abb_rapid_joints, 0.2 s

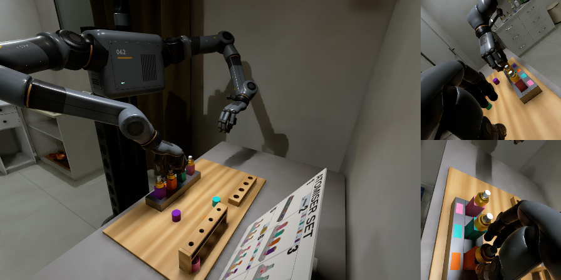R joints 50 75 -79 128 69 -33 -5, 443 -109 107, 0 -1 -100, 31 95 -1, 34, tips 16 21 124, 26 72 125, 6 72 124, -13 40 66. L joints 79 91 -119 112 -2 39 56, 446 195 182, 5 -33 -94, -12 93 -34, 36, tips 17 -20 123, 26 -73 125, 6 -72 124, -13 -40 67. Torso joints 705. Camera 925 -482 493, -58 70 -40, 76 65 4
T_ROB_R: MoveAbsJ [50.4,74.6,-78.7,128.3,68.7,-32.6,-5.1], vmax, fine, tool0;
T_ROB_R: g_MoveTo 34.2;
T_ROB_R: Set_thumb [16.3,21.4,123.6];
T_ROB_R: Set_index [25.8,72.0,124.7];
T_ROB_R: Set_middle [5.6,72.2,124.5];
T_ROB_R: Set_ring [-13.1,40.2,66.2];
T_ROB_L: MoveAbsJ [78.8,91.4,-118.8,111.7,-2.0,39.2,56.2], vmax, fine, tool0;
T_ROB_L: g_MoveTo 35.6;
T_ROB_L: Set_thumb [16.9,-20.3,123.2];
T_ROB_L: Set_index [25.9,-72.7,124.8];
T_ROB_L: Set_middle [5.6,-72.2,124.1];
T_ROB_L: Set_ring [-13.1,-40.2,66.5];
Set_torso [705.4];

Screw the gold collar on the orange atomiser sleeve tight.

T_ROB_R: MoveAbsJ [57.0,71.5,-78.7,121.8,96.5,-39.4,-39.8], vmax, fine, tool0;
T_ROB_R: g_MoveTo 34.4;
T_ROB_R: Set_thumb [16.3,21.2,123.6];
T_ROB_R: Set_index [25.4,71.4,124.6];
T_ROB_R: Set_middle [5.6,71.6,124.4];
T_ROB_R: Set_ring [-13.2,40.1,66.3];
T_ROB_L: MoveAbsJ [78.8,91.3,-118.8,111.6,-1.9,39.3,56.2], vmax, fine, tool0;
T_ROB_L: g_MoveTo 35.3;
T_ROB_L: Set_thumb [17.0,-20.3,123.2];
T_ROB_L: Set_index [25.7,-72.6,124.7];
T_ROB_L: Set_middle [5.6,-71.5,124.3];
T_ROB_L: Set_ring [-13.2,-40.2,66.6];
